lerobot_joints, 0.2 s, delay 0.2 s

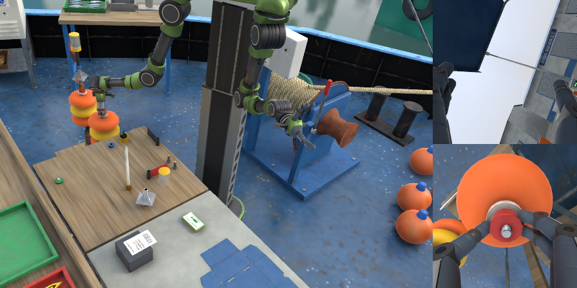R joints 80 13 62 -41 -66 -95, 101 -685 870, 1 1 -100, 87 50 2, 33, tips 0 -25 145, 12 25 146, -12 26 146. L joints 44 -20 141 1 -35 -1, 402 523 1431, 59 55 59, 43 40 -81, 126, tips 0 75 145, 12 -74 147, -12 -74 147. Torso joints 838. Base. Camera 1544 609 2178, -73 -28 -63, -43 90 10
{"right_j1.pos": 79.6, "right_j2.pos": 12.6, "right_j3.pos": 61.9, "right_j4.pos": -40.6, "right_j5.pos": -66.0, "right_j6.pos": -95.3, "right_grip.pos": 26, "right_thumb_x.pos": 0.0, "right_thumb_y.pos": -25.1, "right_thumb_z.pos": 144.6, "right_index_x.pos": 11.5, "right_index_y.pos": 24.8, "right_index_z.pos": 146.0, "right_middle_x.pos": -11.5, "right_middle_y.pos": 25.6, "right_middle_z.pos": 146.2, "left_j1.pos": 43.5, "left_j2.pos": -20.3, "left_j3.pos": 140.9, "left_j4.pos": 0.8, "left_j5.pos": -34.8, "left_j6.pos": -0.7, "left_grip.pos": 100, "left_thumb_x.pos": 0.0, "left_thumb_y.pos": 75.2, "left_thumb_z.pos": 145.4, "left_index_x.pos": 11.5, "left_index_y.pos": -74.1, "left_index_z.pos": 146.5, "left_middle_x.pos": -11.5, "left_middle_y.pos": -74.1, "left_middle_z.pos": 146.5, "t1.pos": 838.2, "forward.pos": 0.0, "left.pos": 0.0, "turn_left.pos": 0.0}

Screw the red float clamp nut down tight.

{"right_j1.pos": 80.9, "right_j2.pos": 28.0, "right_j3.pos": 38.2, "right_j4.pos": -29.6, "right_j5.pos": -94.0, "right_j6.pos": -44.7, "right_grip.pos": 14, "right_thumb_x.pos": 0.0, "right_thumb_y.pos": -14.5, "right_thumb_z.pos": 141.3, "right_index_x.pos": 11.5, "right_index_y.pos": 15.9, "right_index_z.pos": 144.0, "right_middle_x.pos": -11.5, "right_middle_y.pos": 15.3, "right_middle_z.pos": 143.8, "left_j1.pos": 43.5, "left_j2.pos": -20.3, "left_j3.pos": 141.0, "left_j4.pos": 0.7, "left_j5.pos": -34.9, "left_j6.pos": -0.6, "left_grip.pos": 100, "left_thumb_x.pos": 0.0, "left_thumb_y.pos": 75.2, "left_thumb_z.pos": 145.4, "left_index_x.pos": 11.5, "left_index_y.pos": -74.1, "left_index_z.pos": 146.5, "left_middle_x.pos": -11.5, "left_middle_y.pos": -74.1, "left_middle_z.pos": 146.5, "t1.pos": 838.2, "forward.pos": -0.2, "left.pos": 0.0, "turn_left.pos": 0.0}
